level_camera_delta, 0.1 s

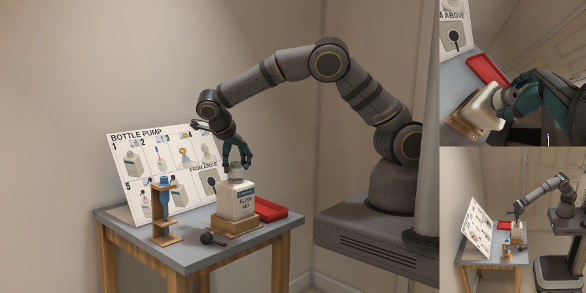R 44 279 1087, 0 100 0, 75 0 66, 54, tips 13 6 105, 18 72 105, 3 72 105. Base. Camera 1263, 0 20 98, 100 0 0

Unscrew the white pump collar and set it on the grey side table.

R501502500499546499499t500500500i500500500m500500500 B500500500
